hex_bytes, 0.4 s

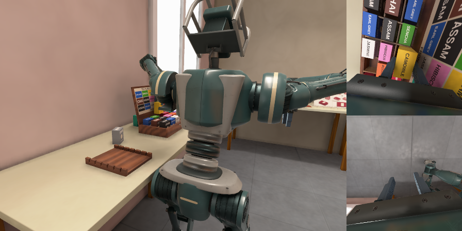R 613 254 998, 1 100 0, -22 0 -98, 51. L -101 226 1405, -6 99 -13, -91 0 41, 43. Base. Camera 405, 0 22 98, 100 -2 0

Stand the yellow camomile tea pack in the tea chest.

80080080080080080089876D79F9617C37EF83F9E0800800800
